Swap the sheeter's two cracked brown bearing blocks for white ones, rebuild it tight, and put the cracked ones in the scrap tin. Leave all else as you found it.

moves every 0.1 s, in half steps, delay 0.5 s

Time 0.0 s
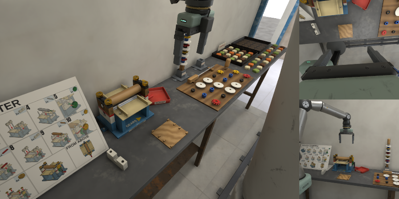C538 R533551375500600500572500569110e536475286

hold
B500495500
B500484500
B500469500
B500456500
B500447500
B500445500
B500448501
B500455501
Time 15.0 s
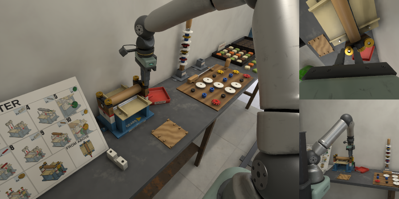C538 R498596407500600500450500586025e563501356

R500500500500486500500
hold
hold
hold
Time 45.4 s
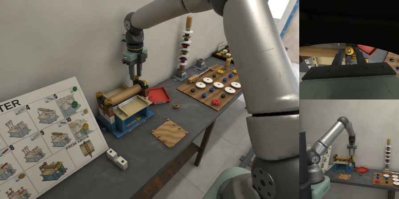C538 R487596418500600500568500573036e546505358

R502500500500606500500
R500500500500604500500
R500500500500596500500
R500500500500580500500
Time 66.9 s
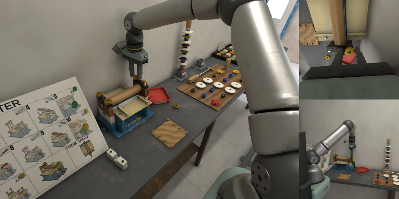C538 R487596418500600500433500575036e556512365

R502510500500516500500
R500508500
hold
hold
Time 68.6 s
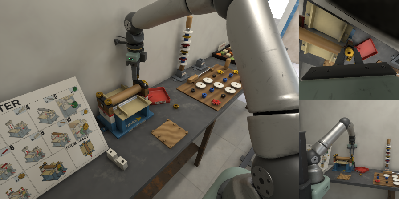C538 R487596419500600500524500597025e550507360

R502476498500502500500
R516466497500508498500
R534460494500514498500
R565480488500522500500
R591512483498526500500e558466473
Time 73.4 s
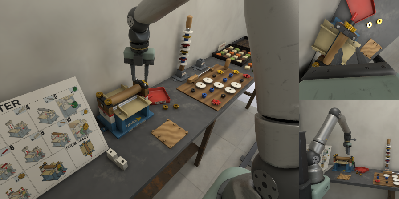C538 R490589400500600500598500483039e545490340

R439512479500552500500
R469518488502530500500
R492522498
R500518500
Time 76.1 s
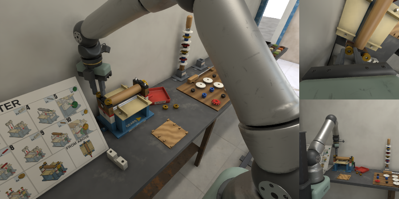C538 R453596386500600500598500480025e524501343

R500500500500392500500e521518527
R500500500500392500500
R500500500500392500500
R500500500500392500500
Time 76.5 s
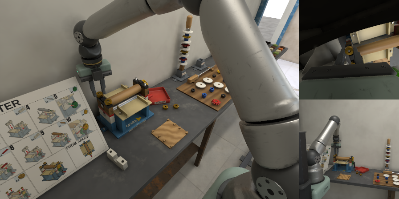C538 R453596386500600500580500560025e528503349

R500500500500392500500
R500500500500392500500e519524527
R500500500500402500500
R500500500498418500500
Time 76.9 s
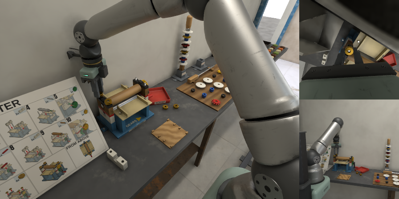C538 R453596386500600500510500599025e532507354

R500500500498440500500
R500500500500462500500
R500500500500480500511
hold
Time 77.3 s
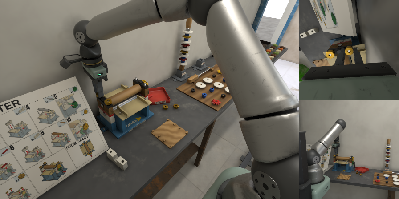C538 R453596386500600500433500574025e536511359

hold
hold
hold
hold
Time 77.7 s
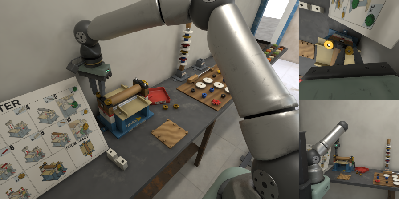C538 R453596386500600500406500535025e538514362

R500500500500544500500e496494494
R500500500500588500500
R500500500500602500500
R500500500500606500500
R500500500500608500500e485480479
R500500500500608500500
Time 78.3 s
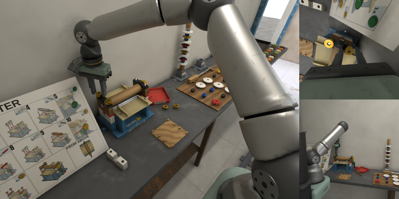C538 R453596386500600500407500537036e538514362

R500500500500608500500
R500500498500606500500
R500500500500606500500e485486479
R500500502500608500500
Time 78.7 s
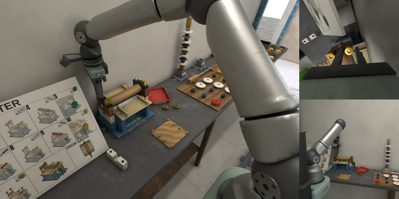C538 R453596386500600500461500592036e535509358

R500500502500608500500
R500500498500606500500
R500500500500606500500
R500500500500608500500e485492481
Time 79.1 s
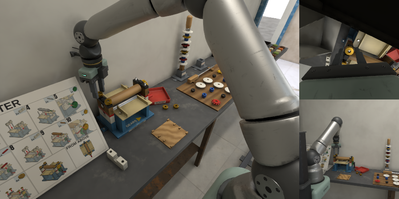C538 R453596385500600500551500586036e530504351

R500500500500608500500
R502500500500606500500
R500500500500606500500
R500500500500606500500
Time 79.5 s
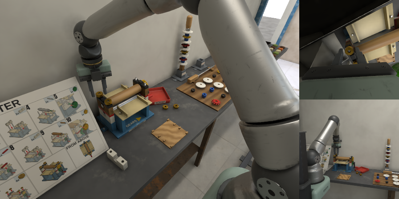C538 R453596386500600500598500520036e525501345

R500500500500596500500
R500500498500578500500e489496487
R500500500500546500500
hold
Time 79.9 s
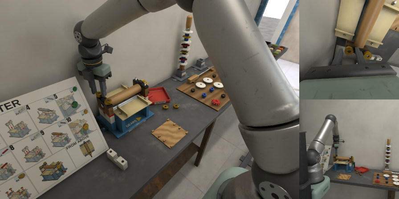C538 R453596386500600500587500450036e523500342

hold
R500500500500500500464
hold
hold
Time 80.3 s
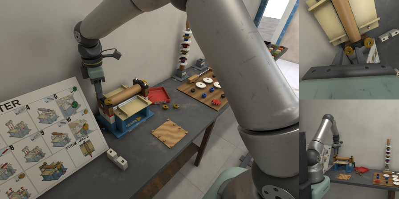C538 R453596386500600500537500407036e519499337

hold
R500500500500492500500
R500500500500460500500
R500500500500424500500
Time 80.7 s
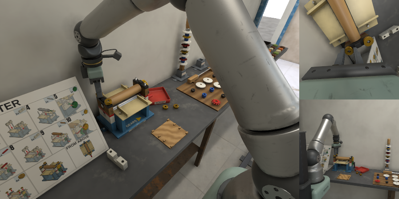C538 R453596386500600500534500406025e519499337

R500500500500404500500
R500500500500396500500e521508525
R500500500500394500500
R500500500500392500500
R500500500500392500500
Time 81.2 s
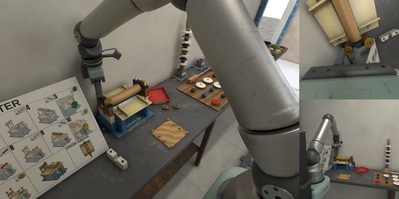C538 R453596386500600500554500416025e520499339

R500500500500392500500e521512527
R500500500500392500500
R500500500500394500500
R500500500500392500500
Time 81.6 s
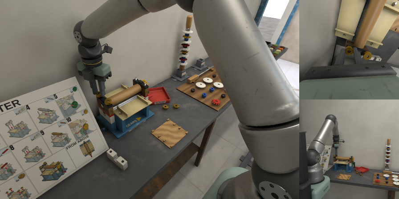C538 R453596386500600500595500470025e523500343

R500500500500392500500e521518527
R500500500500392500500
R500500500500392500500
R500500500500394500500
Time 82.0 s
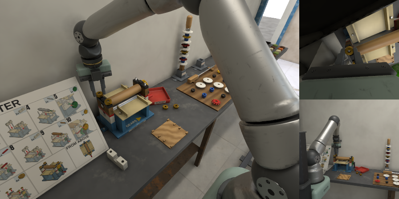C538 R453596386500600500580500560025e529503349

R500500500500392500500e517522527
R500500500500392500500
R500500500500396500500
R500500500500410500500
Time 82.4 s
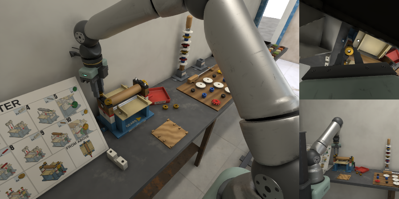C538 R453596386500600500510500600025e533507355

R500500500500428500500e509520519
R500500500500452500500
R500500500500472500511
R500500500500486500500
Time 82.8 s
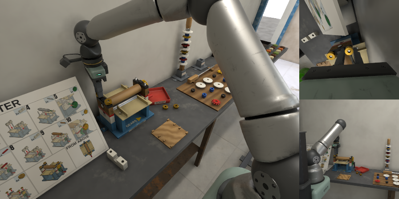C538 R453596386500600500441499581025e536510359

hold
hold
hold
hold
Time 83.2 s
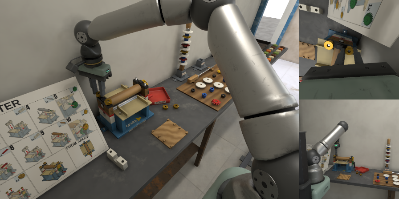C538 R453596386499600500406499535025e538514363

R500500500500544500500
R500500500500588500500
R498500498500604500500e485480481
R500500500500606500500
R502500500498606500500
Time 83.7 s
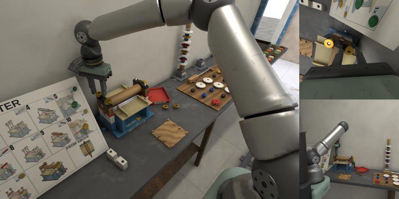C538 R453596386499600500405499532036e538514363

R500498500500608500500
R500500500500608500500
R500500500500606500500e485486479
R500500500500606500500
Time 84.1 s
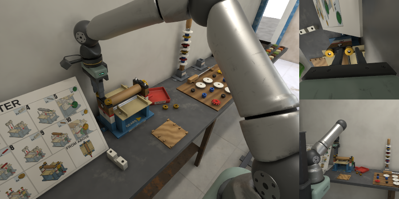C538 R453596386500600500452500588036e535510358

R500500500500608500500
R500500500500608500500
R500500500500608500500
R500500500500606500500e483490481
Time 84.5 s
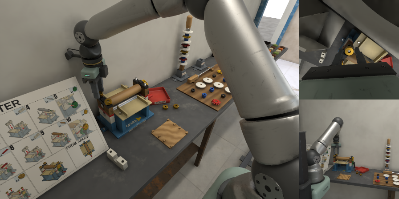C538 R453596386500600500522500598036e532506354

R500500500500606500500
R500500502500608500500
R498500498500608500500
R500500498500606500500e485494479
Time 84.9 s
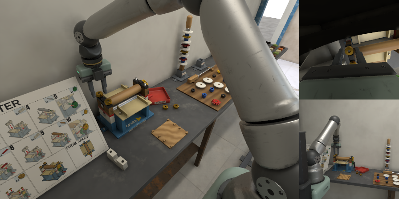C538 R453596386500600500587500549036e528503348

R502500500500604500500
R502500500500596500500
R498500500500580500500
R500500500500546500500
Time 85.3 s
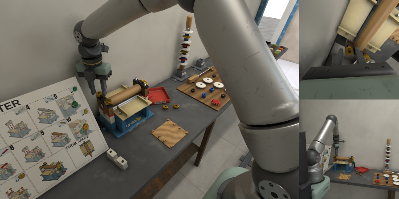C538 R453596386500600500595500469036e524500343

R500500500
R500500500500502500500
R500502500500500500464
hold
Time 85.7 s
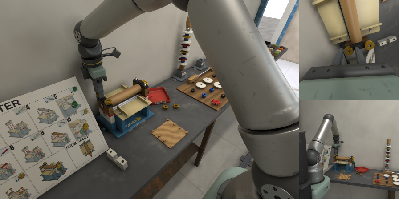C538 R453596386500600500541500409036e519499337

hold
hold
R500500500500494500500
R500500500500460500500
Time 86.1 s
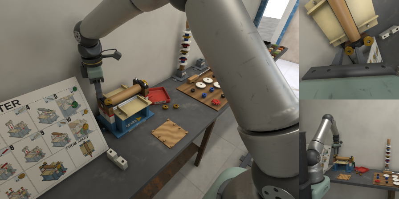C538 R453596386500600500534500406036e519499337

R500500500500424500500
R500500500500404500500e521504523
R500500500500396500500
R500500500500394500500
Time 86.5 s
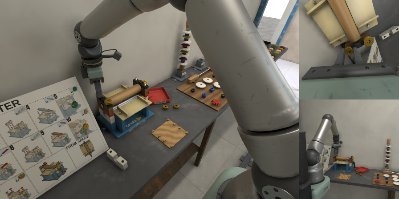C538 R453597386500600500535500406025e519499337

R500500500500392500500
R500500500500392500500e523510525
R500500500500392500500
R500500500500392500500
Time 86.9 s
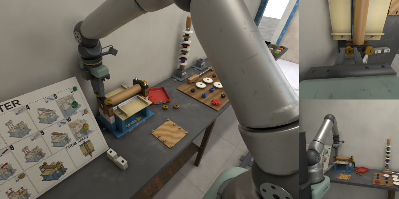C538 R453596386500600500582500443025e521500340

R500500500500392500500
R500500500500394500500e521516527
R500500500500394500500
R500500500500392500500
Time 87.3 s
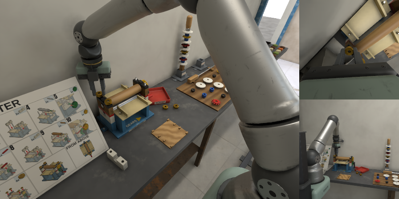C538 R453596386500600500598500522025e526501345

R500498500500392500500
R500498500500392500500e519522527
R500498500500392500500
R500498500500392500500
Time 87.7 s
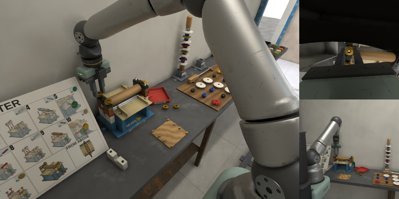C538 R453596386500600500540500592025e531505352

R500498500500396500500
R500498500500410500500e511522523
R500498500500428500500
R500498500500452500500
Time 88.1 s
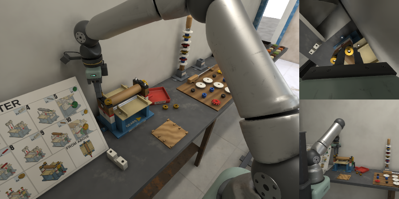C538 R453596386500600500468500595025e534508356

R500498500500472500511
hold
hold
R500502500500500498500
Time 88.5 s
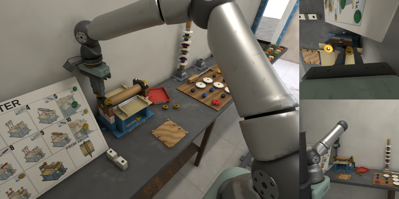C538 R453596386500600500413499549025e537513361

hold
hold
hold
R500500498500544500500
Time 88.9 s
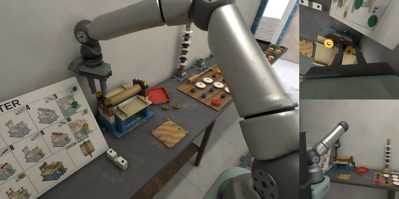C538 R453596386499600500405499532036e538514363

R500500498500588500500
R500500500500602502500e489480481
R500500502500606502500
R500500500500608500500
R498498498500608500500e483482479
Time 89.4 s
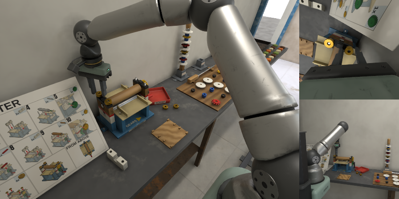C538 R453596386500600500407500537036e537513362

R500500500500606500500
R502500502500606500500
R500500500500608500500
R500500500500608500500
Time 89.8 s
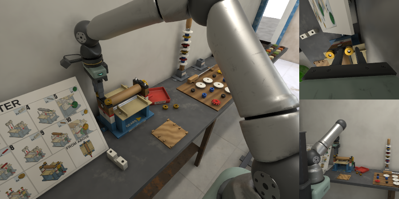C538 R453596386500600500452500588036e535510358

R500500500500606500500e483488479
R500500498500606500500
R500500500500608500500
R500500500500608500500
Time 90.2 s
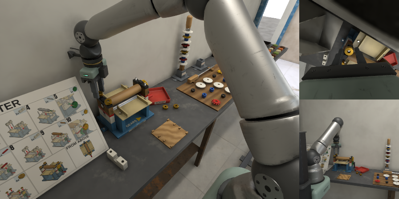C538 R453596386500600500532500595036e531505353

R500500500500606500500e485492481
R500500500500606500500
R500500500500608500500
R500500500500606500500
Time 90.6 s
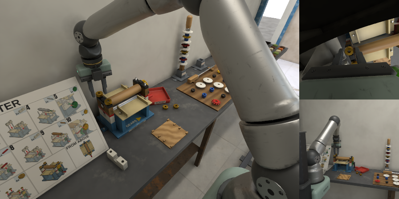C538 R453596386500600500592500540036e527502347

R500500500500594500500
R500500500500580500500
R500500500502546500500
R500500500502514500500
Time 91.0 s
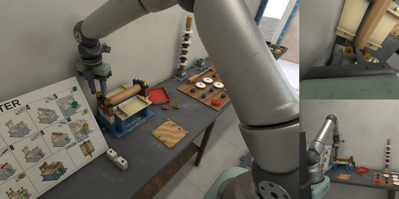C538 R453596386500600500591500459036e523500342

hold
R500500500500500500464
hold
hold
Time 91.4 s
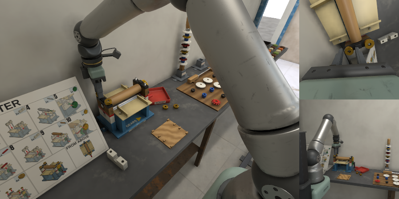C538 R453596386500600499541500409036e519499337

hold
R500500500500492500500
R500500500500460500500e511504515
R500500500500424500500
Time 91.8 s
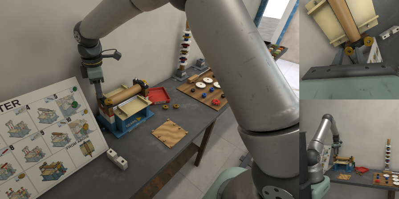C538 R453596386500600500535500406025e519499336

R500500500500404500500
R500500500498396500500
R500500500498394500500
R500500500500392500500e521510527
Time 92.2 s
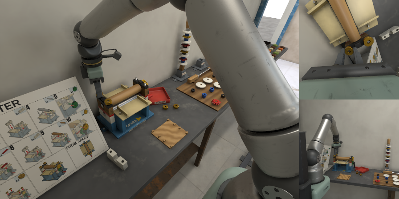C538 R453596386500600500541500409025e520499338

R500500500500392500500
R500500500500392500500
R500500500500392500500
R500500500500394500500e521514527
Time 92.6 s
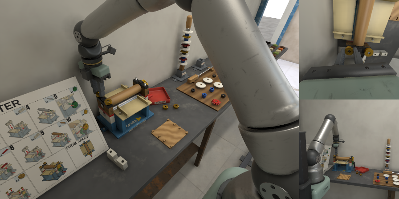C538 R453596386500600500587500451025e522500341

R500500500500392500500
R500500500500392500500
R500500500500392500500
R500500500500392500500e519520527
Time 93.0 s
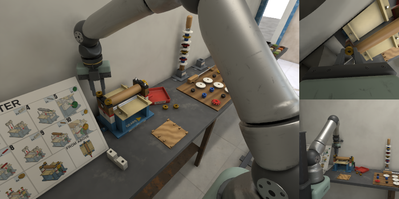C538 R453596386500600500595500532025e527502346

R500500500500392500500
R500500500500394500500
R500500500500394500500e517524525
R500500500500394500500
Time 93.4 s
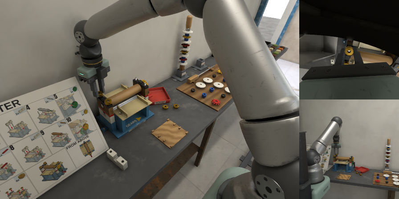C538 R453596386500600500540500592025e531505352

R500500500500408500500
R500500500500428500500
R500500500500452500500
R500500500500472500511
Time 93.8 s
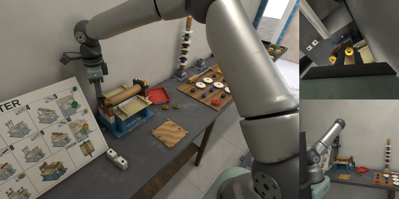C538 R453596386500600500459500591025e535509358

R500500500500488500500
hold
R500500500500500500500
hold
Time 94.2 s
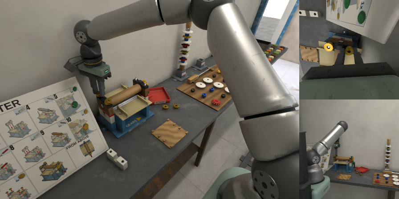C538 R453596386500600500410500544025e537514362

hold
R500500500500544500500e496494496
R500500500500588500500
R498500498500604500500
R500500500500606500500
R500500500500606500500e485482479
